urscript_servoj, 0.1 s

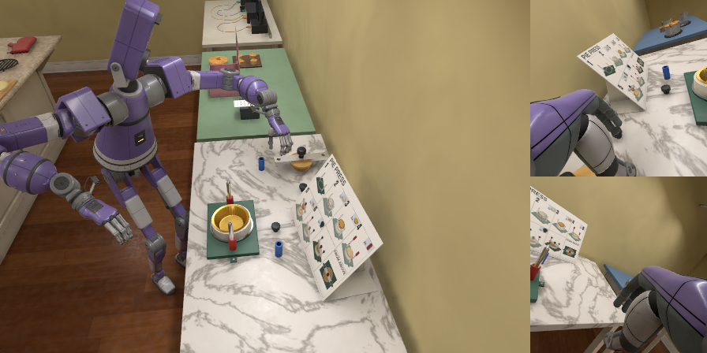R joints 60 106 -55 130 28 -21 70, 452 -357 1068, 42 6 -91, 90 12 42, 40, tips 15 20 124, 21 74 126, 4 74 125, -13 74 121. L joints 37 73 -14 105 81 -50 9, 504 348 1005, 10 -24 -97, -97 18 -14, 58, tips 15 -10 124, 21 -83 125, 4 -84 125, -13 -84 122. Torso joints 469. Base. Camera 1238 -618 1920, -48 58 -66, 77 63 -1
servoj([1.0494, 1.8461, -0.9582, 2.2710, 0.4971, -0.3631, 1.2176]) # right
rq_move(150) # right
set_thumb([0.015, 0.020, 0.124]) # right
set_index([0.021, 0.074, 0.126]) # right
set_middle([0.004, 0.074, 0.125]) # right
set_ring([-0.013, 0.074, 0.121]) # right
servoj([0.6420, 1.2761, -0.2365, 1.8254, 1.4072, -0.8762, 0.1577]) # left
rq_move(101) # left
set_thumb([0.015, -0.010, 0.124]) # left
set_index([0.021, -0.083, 0.125]) # left
set_middle([0.004, -0.084, 0.125]) # left
set_ring([-0.013, -0.084, 0.122]) # left
set_torso([0.469])
set_base([0.000, 0.000, 0.0000])

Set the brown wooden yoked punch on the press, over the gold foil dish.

servoj([1.0478, 1.8458, -0.9565, 2.2707, 0.4987, -0.3638, 1.2161]) # right
set_thumb([0.015, 0.019, 0.124]) # right
set_index([0.021, 0.073, 0.126]) # right
servoj([0.8145, 1.2017, -0.2826, 1.5615, 1.5662, -1.0491, -0.2813]) # left
rq_move(100) # left
set_base([0.000, 0.000, 0.0001])
